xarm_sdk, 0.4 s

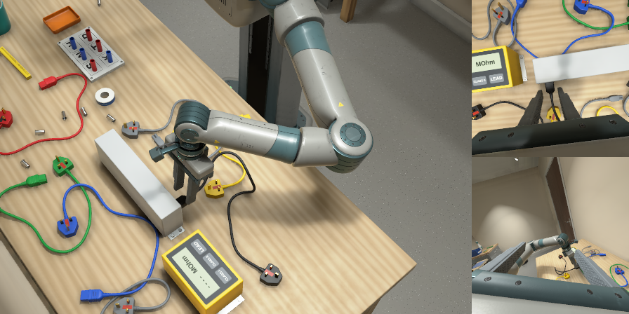R 369 100 1290, 12 98 -16, 88 -18 -44, 128. L 513 435 893, 15 0 -99, 6 -100 1, 39. Camera 853 1089 2156, -33 -44 -83, -81 59 1
right.set_servo_cartesian([369.0, 100.1, 1289.6, -110.5, -62.1, 11.3])
right.set_gripper_position(850)
left.set_servo_cartesian([512.8, 435.1, 892.5, 179.6, -8.5, 3.4])
left.set_gripper_position(259)

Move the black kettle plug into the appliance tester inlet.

right.set_servo_cartesian([369.0, 100.1, 1289.5, -110.4, -62.2, 11.2])
left.set_servo_cartesian([518.8, 435.0, 856.6, 180.1, 0.0, 3.4])
